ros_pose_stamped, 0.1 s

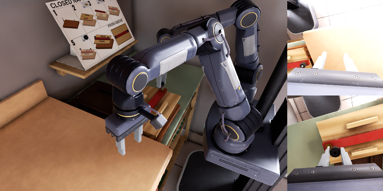R 424 69 164, 0 0 -100, 18 98 0, 30. L 341 511 251, 1 0 -100, 30 95 0, 50. Base. Camera 161 797 680, 35 -71 -61, -89 -45 1
right_pose: {position: {x: 0.4244, y: 0.0686, z: 0.1638}, orientation: {x: 0.090, y: 0.996, z: -0.001, w: 0.002}}
right_gripper: {position: 0.0304}
left_pose: {position: {x: 0.3414, y: 0.5106, z: 0.2513}, orientation: {x: 0.152, y: 0.988, z: 0.001, w: 0.004}}
left_gripper: {position: 0.0496}
base: {forward: 0.0000, left: 0.0000, turn_left: 0.000}

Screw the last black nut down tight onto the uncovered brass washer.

right_pose: {position: {x: 0.4239, y: 0.0473, z: 0.1631}, orientation: {x: 0.029, y: 1.000, z: -0.002, w: 0.002}}
right_gripper: {position: 0.0000}
left_pose: {position: {x: 0.3413, y: 0.5106, z: 0.2512}, orientation: {x: 0.152, y: 0.988, z: 0.001, w: 0.004}}
